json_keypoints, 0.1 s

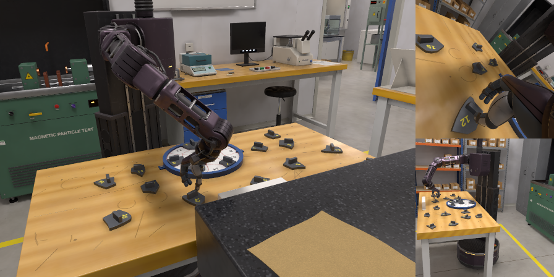R 429 -230 50, 0 0 -100, -99 17 0, 25, tips 12 21 104, 20 58 105, 6 58 105, -8 33 55, -18 33 50. Base. Camera 941 -823 497, -56 74 -36, 80 60 -3
{"arm": {"points": [429.1, -230.2, 169.9, 450.9, -233.7, 49.9, 406.9, -226.3, 50.0], "thumb": [12.0, 20.6, 104.2], "index": [20.2, 57.6, 105.2], "middle": [5.6, 58.0, 104.8], "ring": [-7.9, 33.3, 55.2], "little": [-17.6, 32.5, 49.8]}, "base": [0.0, 0.0, 0.000]}

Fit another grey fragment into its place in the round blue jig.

{"arm": {"points": [429.5, -231.2, 161.3, 450.6, -234.7, 41.2, 407.8, -227.2, 41.4], "thumb": [12.6, 22.9, 104.2], "index": [19.7, 56.7, 105.2], "middle": [5.6, 57.0, 104.8], "little": [-17.3, 32.5, 49.5]}, "base": [0.1, 0.0, 0.000]}
